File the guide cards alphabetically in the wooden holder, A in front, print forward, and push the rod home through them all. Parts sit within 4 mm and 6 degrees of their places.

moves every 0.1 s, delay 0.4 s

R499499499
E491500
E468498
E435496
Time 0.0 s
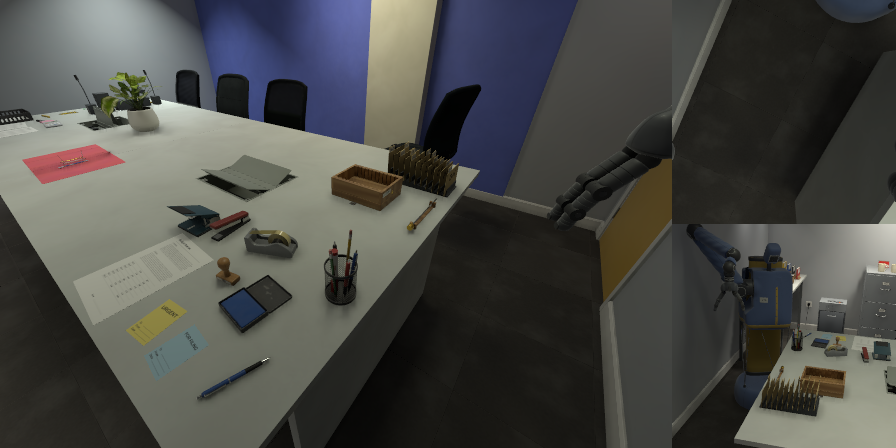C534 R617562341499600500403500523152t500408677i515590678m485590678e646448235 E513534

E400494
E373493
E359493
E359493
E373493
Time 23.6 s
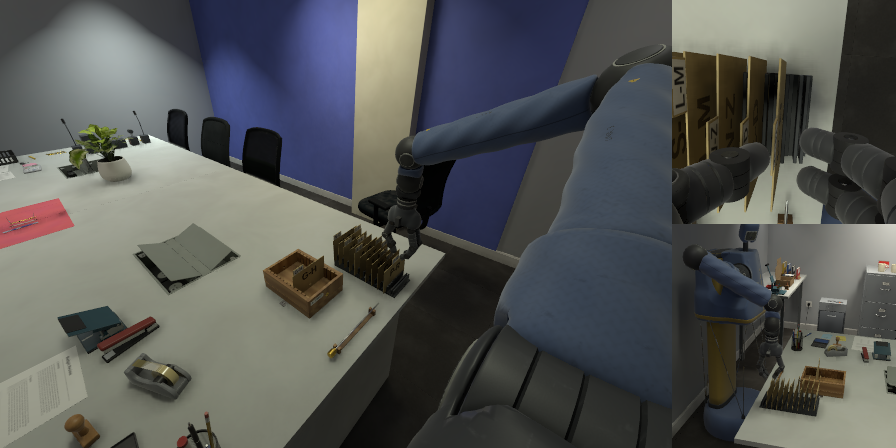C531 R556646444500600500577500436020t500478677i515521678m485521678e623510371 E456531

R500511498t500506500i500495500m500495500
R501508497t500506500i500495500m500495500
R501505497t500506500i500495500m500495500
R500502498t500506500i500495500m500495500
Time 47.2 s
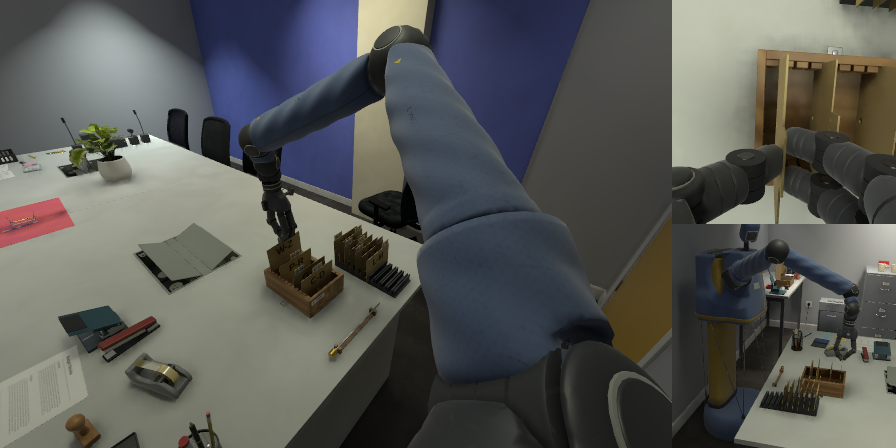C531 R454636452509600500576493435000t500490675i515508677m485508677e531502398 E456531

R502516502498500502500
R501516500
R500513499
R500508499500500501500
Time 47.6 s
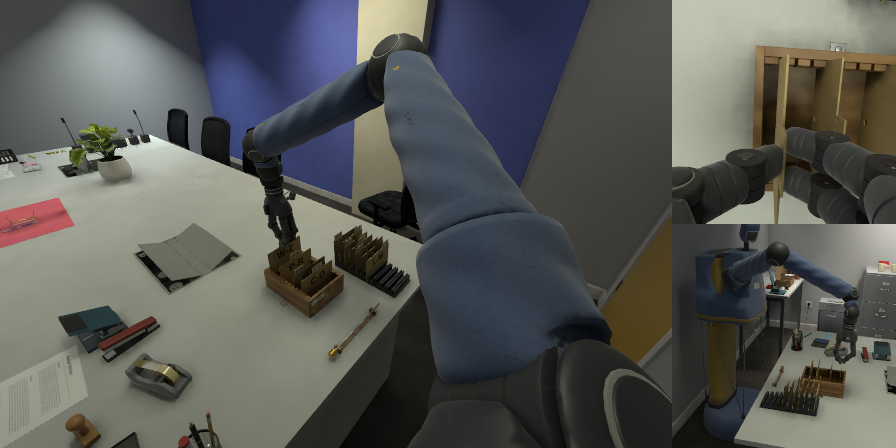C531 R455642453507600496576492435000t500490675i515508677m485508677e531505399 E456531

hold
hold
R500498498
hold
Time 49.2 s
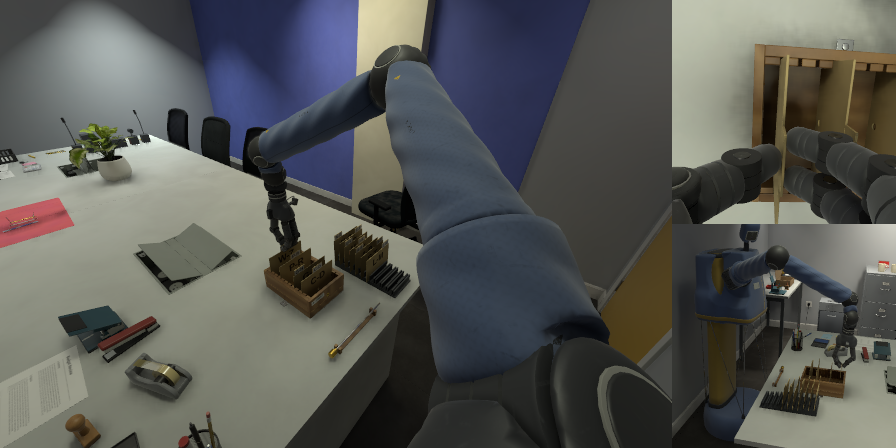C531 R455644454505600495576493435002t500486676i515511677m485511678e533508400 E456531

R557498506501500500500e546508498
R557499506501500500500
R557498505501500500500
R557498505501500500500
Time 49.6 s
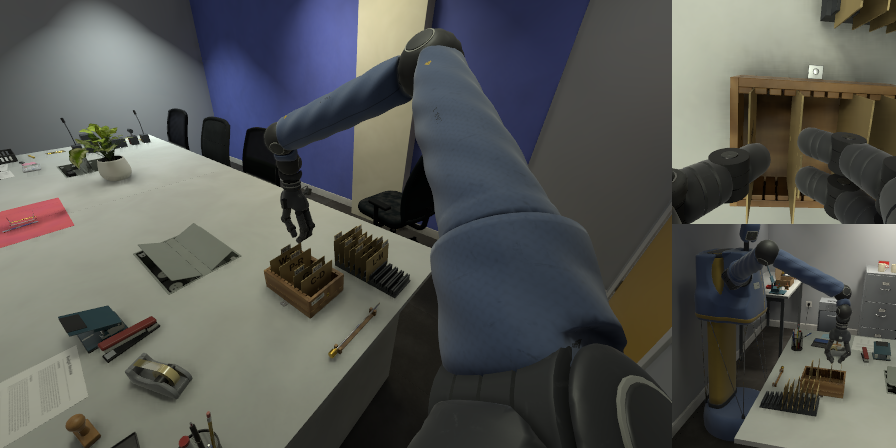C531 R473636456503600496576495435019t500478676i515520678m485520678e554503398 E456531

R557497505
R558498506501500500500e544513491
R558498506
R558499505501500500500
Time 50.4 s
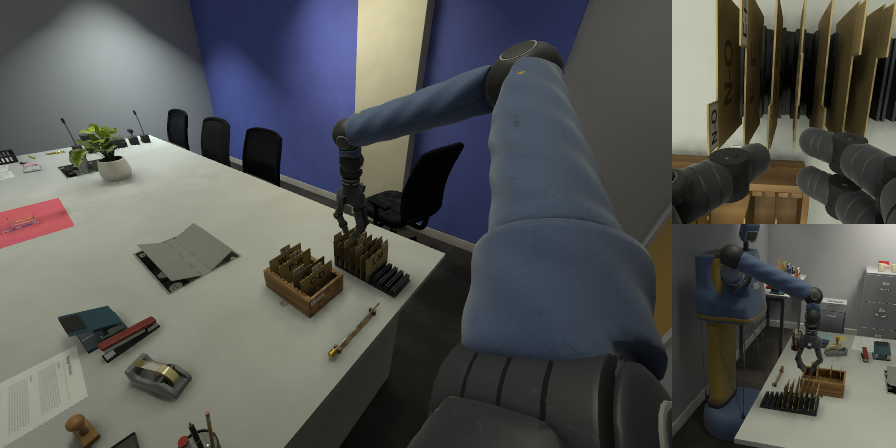C531 R517636462501600499576498435019t500478676i515520678m485521678e589508391 E456531

R535516503501500500500
R516518501
R503511499
hold
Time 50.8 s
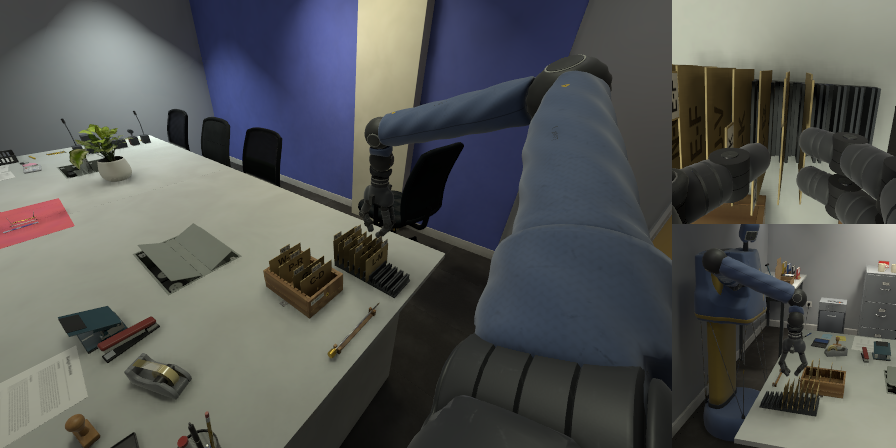C531 R543638465500600500577500436019t500478676i515520678m485521678e611517383 E456531

hold
R501498498
hold
hold
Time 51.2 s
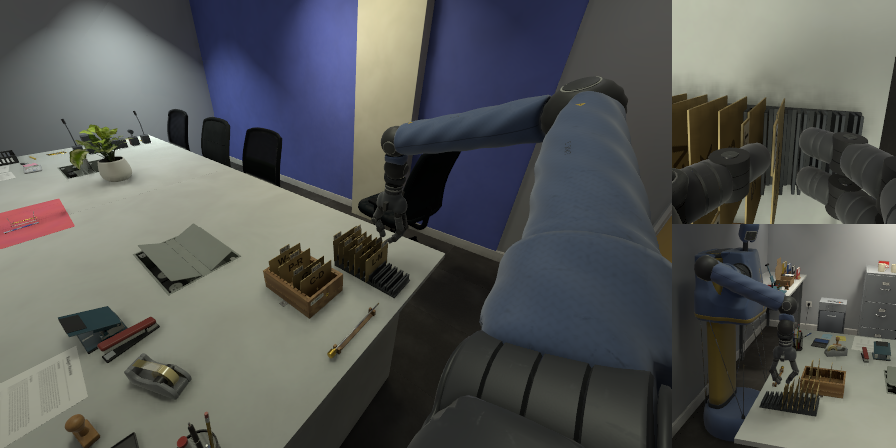C531 R549644466499600500576500436019t500478676i515520678m485521678e613521383 E456531

R499505499t500504501i500495500m500496501
R498512499
R500514498t500504500i500494500m500495500
R501511498t500506500i500494500m500494500
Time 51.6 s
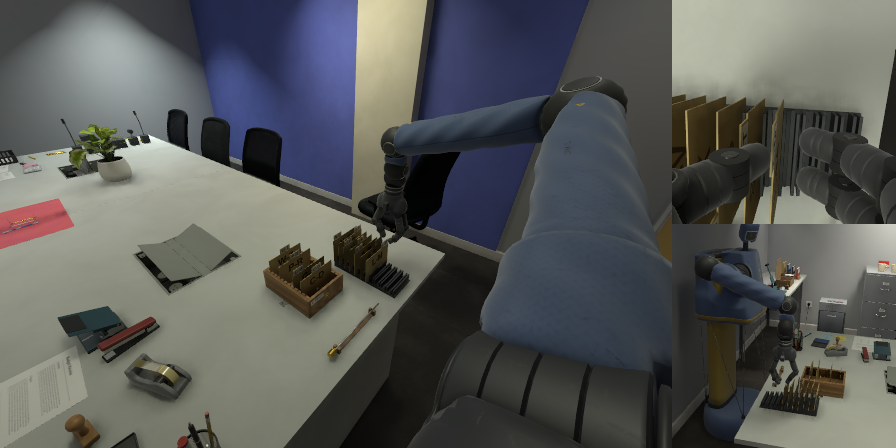C531 R550644466500600500576500436019t500478676i515520678m485521678e613521383 E456531

R501507497t500506500i500494500m500494500
R501505497i500494500m500494500
Rt500506500i500494500m500494500
R499500499t500503499i500497499m500497499
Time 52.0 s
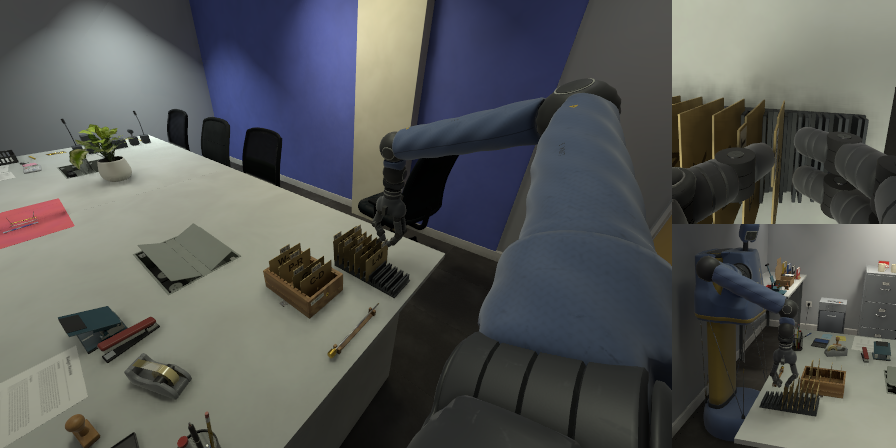C531 R550649466500600500576500436011t500482677i515515678m485517678e612523384 E456531

Rt500514493i500490495m500490495
R499499499t500524486i500482490m500482490
R499498499t500529483i500477488m500478489
R499495499t500527484m500479489
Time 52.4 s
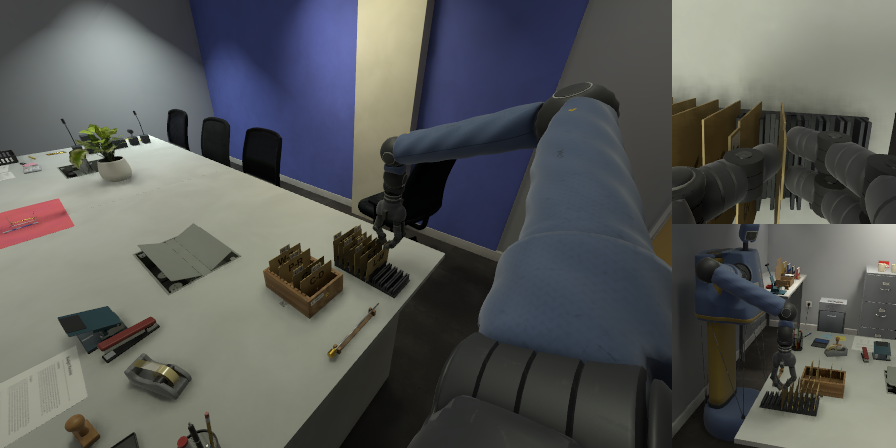C531 R550651465500600500576500436000t500488677i515510679m485510679e612523385 E456531

R500485499
R500473498
R500459498
R500449498e494470493
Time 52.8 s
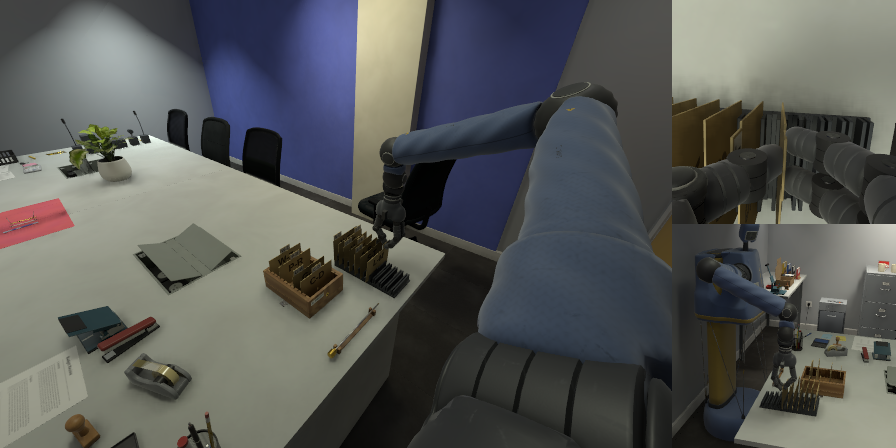C531 R549652466500600500576500436000t500491676i515509677m485509677e612523385 E456531

R500444498e488460492
R499443498499501499500e481451490
R494445497499501498500e478456492
R487448495e478464495
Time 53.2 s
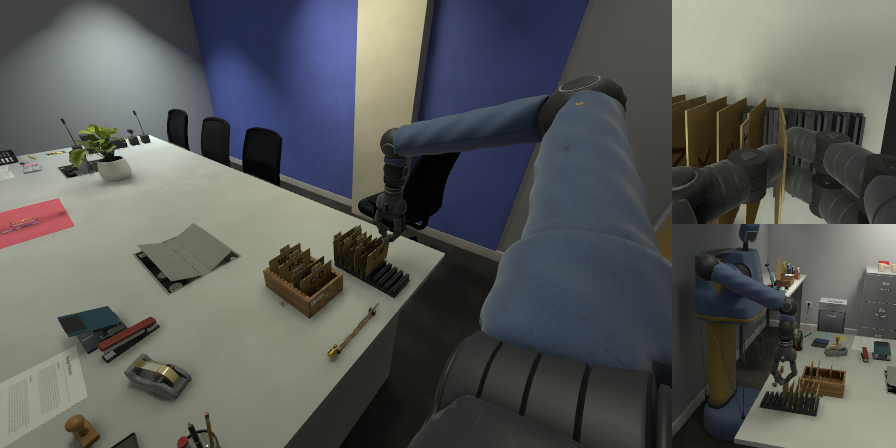C531 R549640466500600501576501436000t500491676i515508677m485509677e613516381 E456531

R473460491500500498500e476475501
R460472489
R451485487500500498500
R448494486
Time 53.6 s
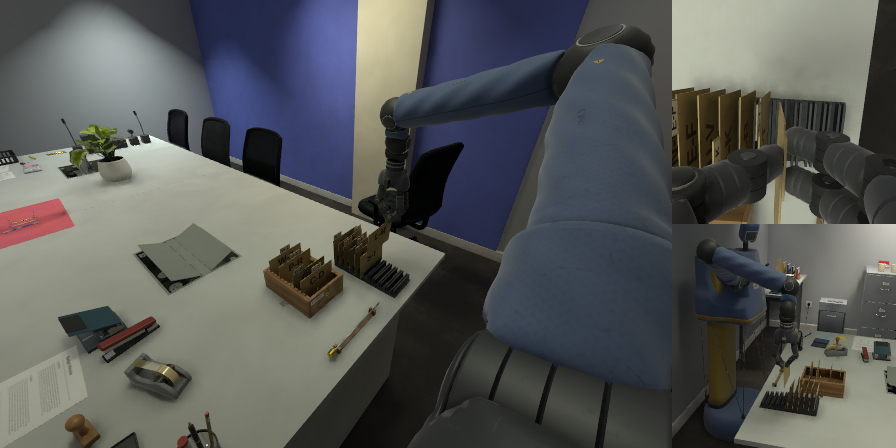C531 R548617466501600501576500435000t500491676i515508677m485509677e607498377 E456531

R447498485499500499500
R448498485499500499500
R447498485500500499500
R447498485
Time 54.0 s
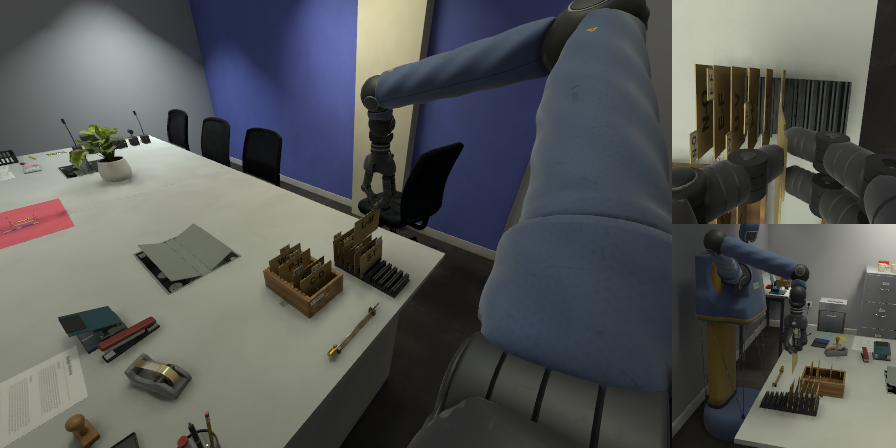C531 R531608461504600501576498435000t500491676i515508677m485509677e594490379 E456531

R447498485500500500500
R448499486500500499500e461501512
R448503486e463508515
R451510486500500500500e464510515
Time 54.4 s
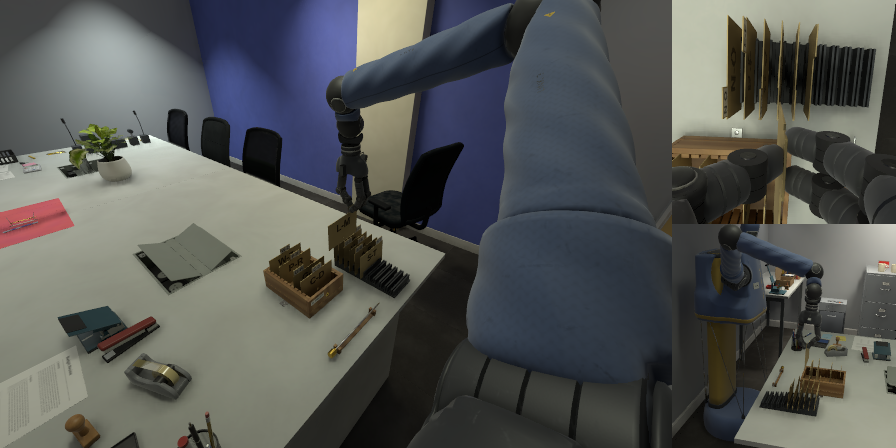C531 R512608456506600500576495435000t500491676i515508677m485509677e582486382 E456531

R462524489500500500500e470514515
R475537492
R489544496
R497542498
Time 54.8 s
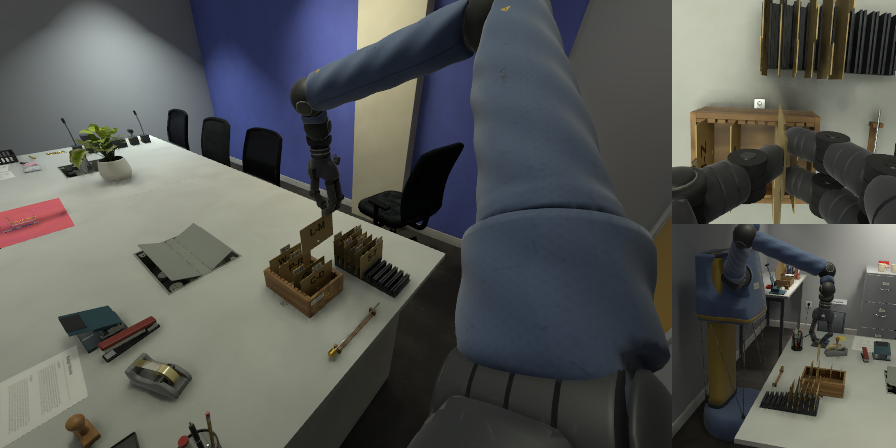C531 R488609450508600500576494435000t500491676i515508677m485509677e563485387 E456531

R501532499
R501520498
R500508498
hold
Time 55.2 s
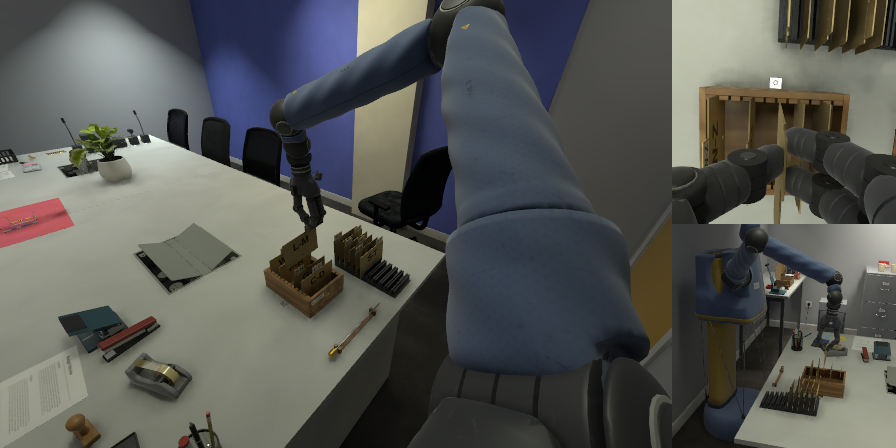C531 R479624448509600500576493435000t500491676i515508677m485509677e555492393 E456531

hold
R500501499
R499505499
R498507499
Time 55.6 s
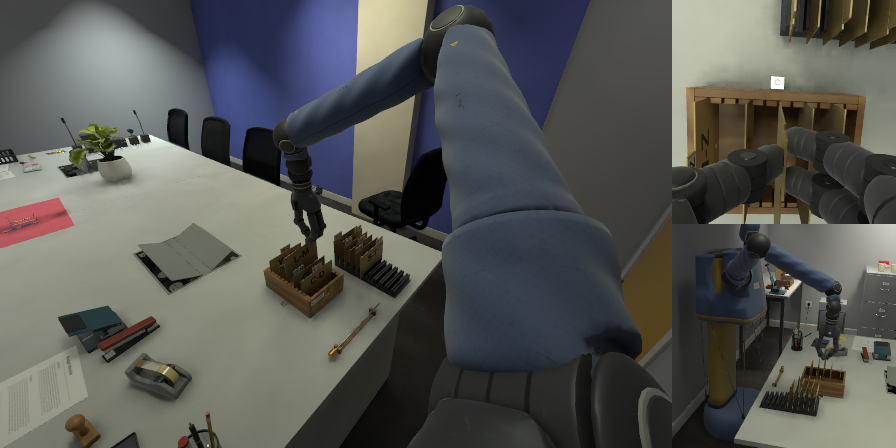C531 R479633447509600500576494435000t500491676i515508677m485509677e555495394 E456531

R498507498
R500508498500501501500
R501509499499501502500
R503513501498500502500e503516507
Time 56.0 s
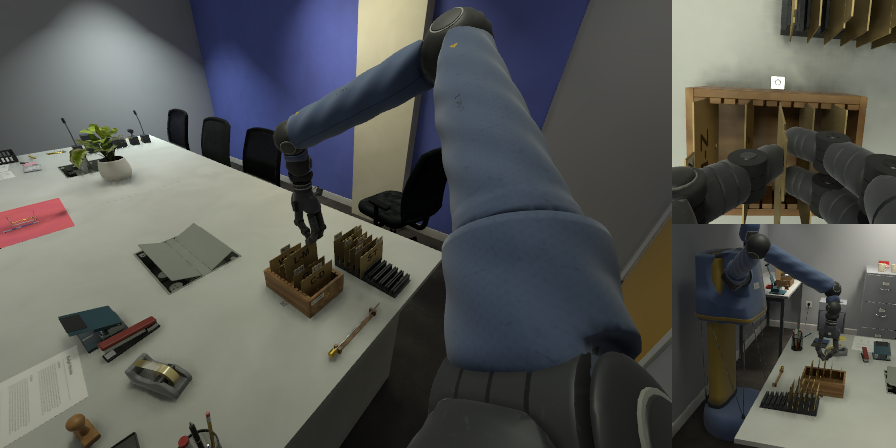C531 R479634448508600500576494435000t500491676i515508677m485509677e554496395 E456531

R503517502498500502500e502518508
R502519502498500502500e500518508
R501517501e499515507
R501512499
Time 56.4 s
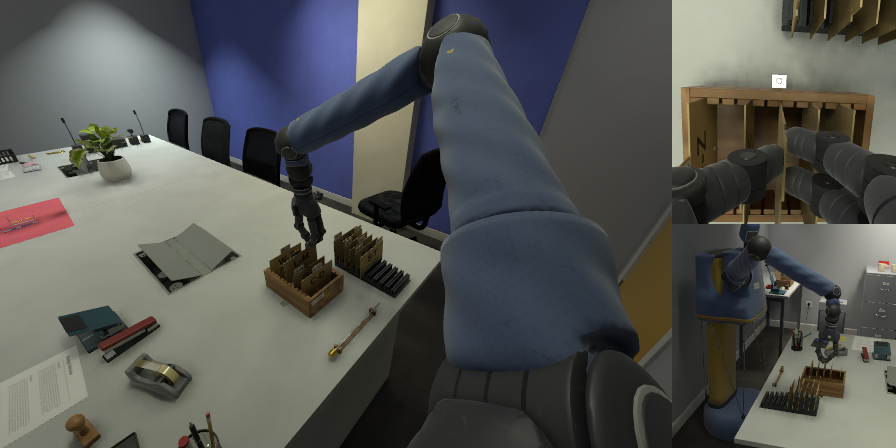C531 R479639448507600499575494434000t500491676i515508677m485509677e555499396 E456531

R501508498
R500503498
hold
hold
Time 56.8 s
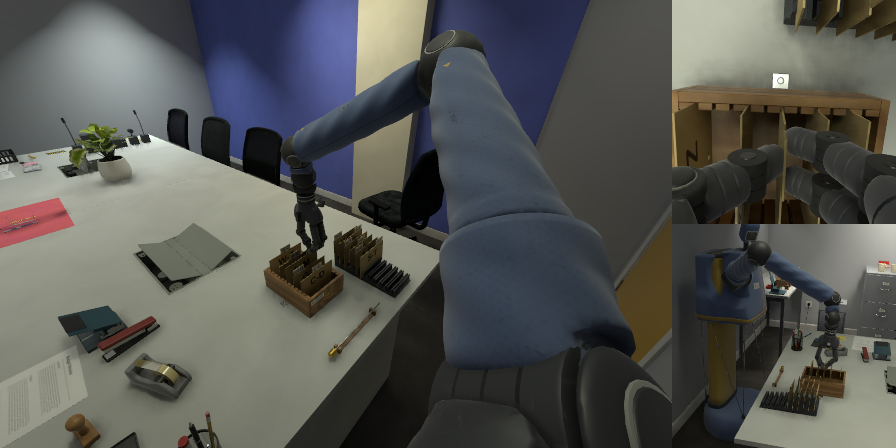C531 R480647449505600497575494435000t500491676i515508677m485509677e555504398 E456531

hold
R500497499t500520490i500482492m500484493
R500496499t500507497i500494498m500494498
R500493499t500499500i500501500m500501500
R500489498t500498500i500502500m500502500
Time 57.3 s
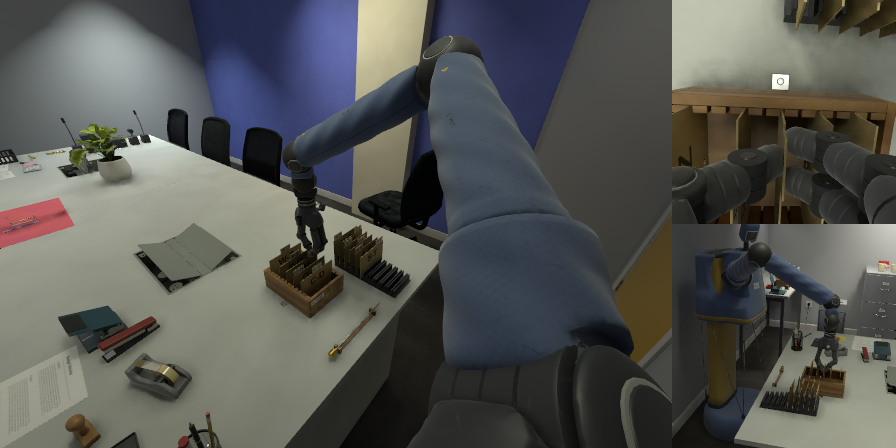C531 R480649449505600497575494435000t500491676i515508677m485509677e555505399 E456531

R500480498t500497500i500503500m500503500
R504473500t500497499i500504499m500504499
R520472506t500490500i500510500m500509500
R538477511t500492500i500509500
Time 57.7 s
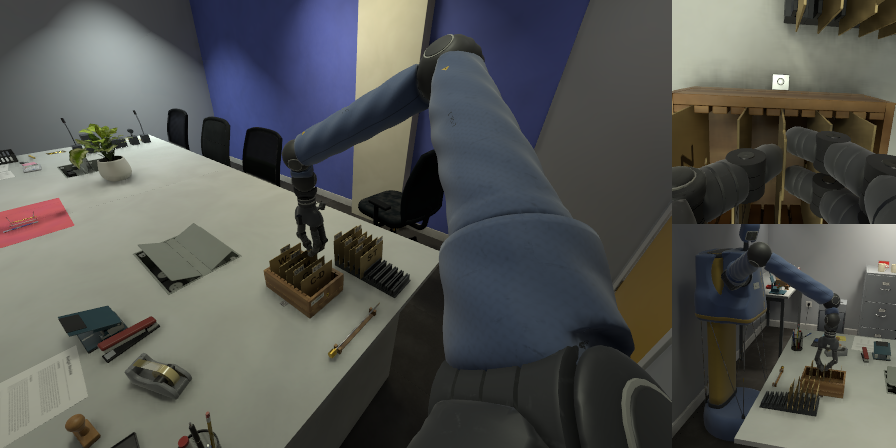C531 R480647449505600497575494435000t500489676i515510678m485510678e555504398 E456531

R549487515500500501500e536505495
R552495516e536510496
R553499517e532510496
R552498516e529508495
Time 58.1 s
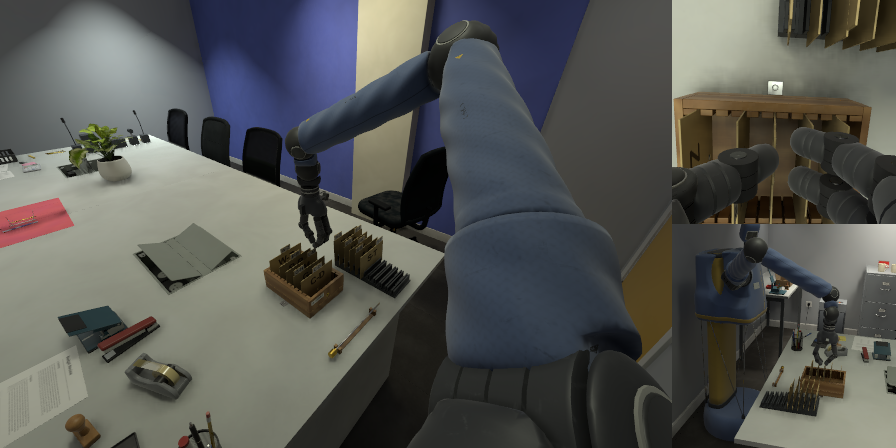C531 R485638451505600497575495435011t500482676i515516677m485516677e560500396 E456531

R551497515e528508495
R552497516e526509495
R552498516
R552500516500499500500
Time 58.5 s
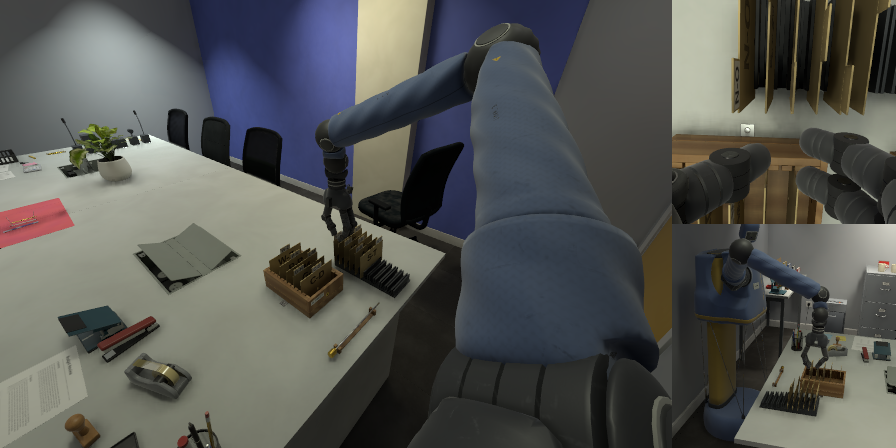C531 R506636458503600497576495435019t500479676i515521678m485520678e575501393 E456531

R550504516
R547510514
R531516509
R514517504
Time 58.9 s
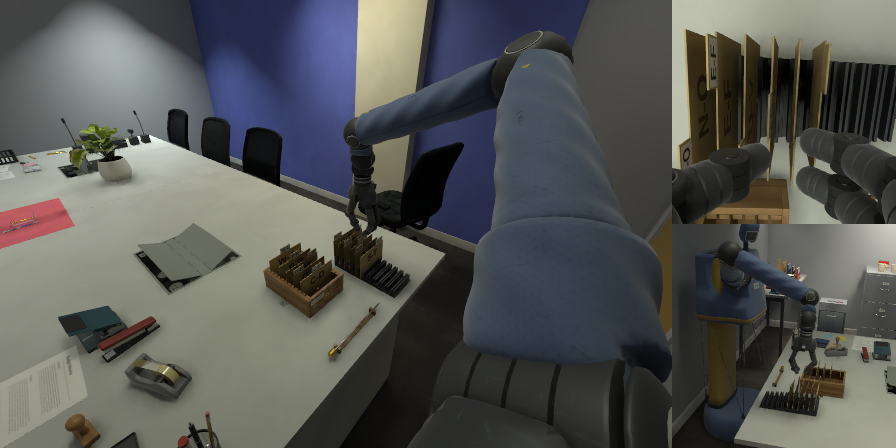C531 R530636466503600496576496435019t500479676i515521678m485520678e591505389 E456531

R503511500
hold
R499498497501500500500
hold
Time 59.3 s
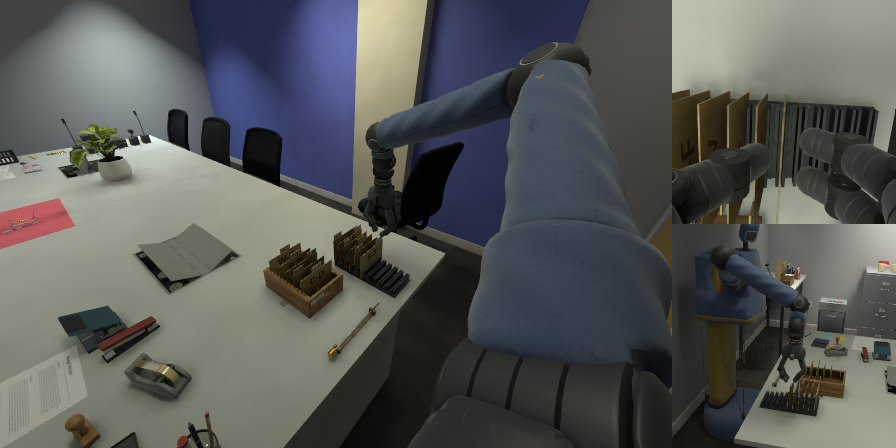C531 R543641471502600496576496435019t500479676i515521678m485520678e596508388 E456531

R500498498
R500499499t500503500i500496500m500496500
R500505499t500504500
R500511498i500496500m500496500
